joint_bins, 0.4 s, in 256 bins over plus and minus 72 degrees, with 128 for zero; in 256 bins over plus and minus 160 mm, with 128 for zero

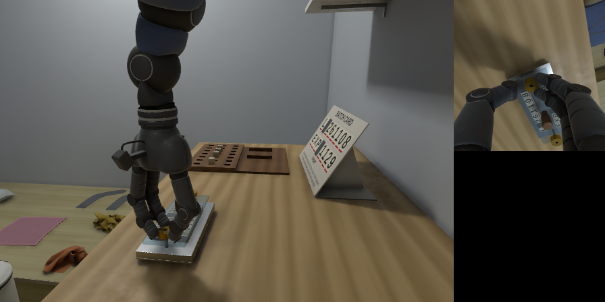R joints 88 128 -125 129 -58 -21 19, 117 -659 863, 0 1 -100, 41 91 1, 15, tips 0 -19 176, 15 18 178, -15 19 178. Torso joints 842. Base. Camera -298 -848 1122, 94 19 -27, 19 -98 -1

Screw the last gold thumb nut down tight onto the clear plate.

133 131 128 129 123 127 202 0 128 128 128 128 128 128 128 128 128 126 128 128 128
